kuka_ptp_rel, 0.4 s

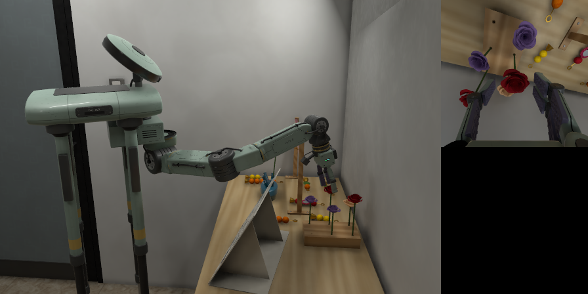R joints 67 97 -73 69 87 -93 11, 801 -347 206, 27 -4 -96, 17 99 0, 68. Torso joints 614. Base. Camera -28 -1615 802, 29 91 -29, 95 -31 -2

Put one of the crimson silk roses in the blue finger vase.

PTP_REL {A1 -0.33, A2 -1.62, A3 -0.64, A4 0.04, A5 -1.31, A6 1.17, A7 -0.04}
